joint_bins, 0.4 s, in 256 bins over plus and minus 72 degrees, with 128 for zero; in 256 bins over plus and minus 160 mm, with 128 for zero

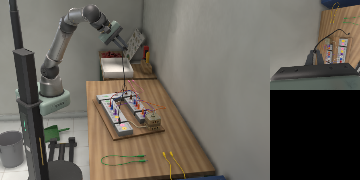R joints 77 26 -43 56 61 91 12, 66 -603 1417, 57 -40 -71, -65 32 -69, 11. Torso joints 579. Base. Camera -917 -1446 1805, 71 55 -43, 63 -77 5

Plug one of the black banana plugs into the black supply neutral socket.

126 125 128 132 126 127 122 0 128 128 128 128
